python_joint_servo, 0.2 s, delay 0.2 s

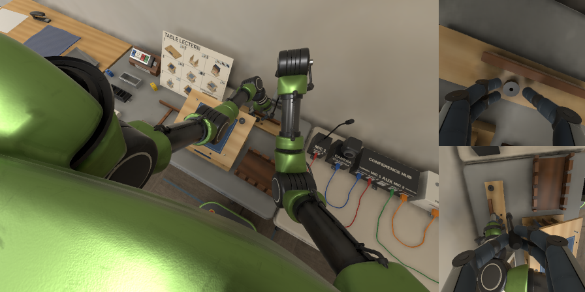R joints -32 32 94 -20 -90 -155, 607 60 1060, 0 0 -100, -100 1 0, 6, tips 0 -11 143, 12 12 145, -12 13 146. L joints -3 37 38 42 -67 93, 676 125 784, 0 0 -100, 25 -97 0, 32, tips 0 25 145, 12 -24 146, -12 -24 147. Torso joints 669. Base. Camera 87 31 1652, 35 20 -91, 50 -87 0
right.servo_j([-0.557, 0.566, 1.632, -0.353, -1.579, -2.698])
right.gripper.move(0.006)
right.move_thumb(0.000, -0.011, 0.143)
right.move_index(0.012, 0.012, 0.145)
right.move_middle(-0.012, 0.013, 0.146)
left.servo_j([-0.048, 0.642, 0.670, 0.726, -1.178, 1.630])
left.gripper.move(0.032)
left.move_thumb(0.000, 0.025, 0.145)
left.move_index(0.012, -0.024, 0.146)
left.move_middle(-0.012, -0.024, 0.147)
torso.move(0.669)
base.move(0.000, 0.000, 0.000)

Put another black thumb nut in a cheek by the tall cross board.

right.gripper.move(0.000)
right.move_thumb(0.000, 0.018, 0.125)
right.move_index(0.012, -0.015, 0.131)
right.move_middle(-0.012, -0.018, 0.129)
left.servo_j([-0.048, 0.663, 0.598, 0.742, -1.139, 1.592])
left.move_index(0.012, -0.024, 0.147)
